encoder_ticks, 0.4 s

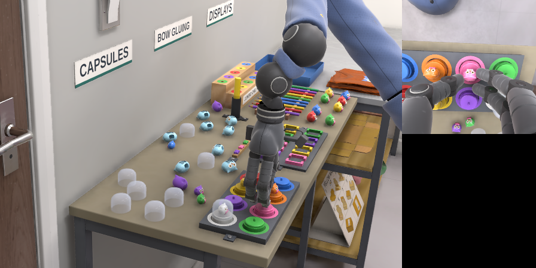R joints -7 135 17 125 -65 38 124, 548 -434 837, 1 0 -100, 94 34 1, 17, tips 0 -20 177, 15 21 178, -15 17 177. Torso joints 296. Base. Camera 1520 265 1452, -68 -63 -37, -69 72 5
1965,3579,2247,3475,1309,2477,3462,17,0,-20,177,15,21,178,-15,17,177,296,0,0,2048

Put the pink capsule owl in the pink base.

1960,3576,2246,3478,1312,2469,3465,2,0,-18,176,15,18,177,-15,17,177,296,0,0,2048
